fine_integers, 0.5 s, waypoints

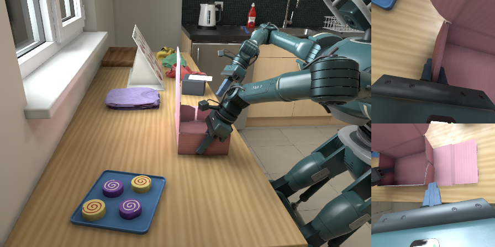R 445 -177 107, 54 33 -77, 22 -94 -25, 0. L 546 108 25, 51 0 -86, 3 -100 1, 9. Base. Camera 646 887 488, -6 -90 -43, -100 5 4
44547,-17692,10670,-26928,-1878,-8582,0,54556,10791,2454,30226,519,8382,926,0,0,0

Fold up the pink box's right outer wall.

43156,-20968,3472,-25768,-2304,-10358,34,54585,11211,2493,28596,1173,8071,19,2,2,-2
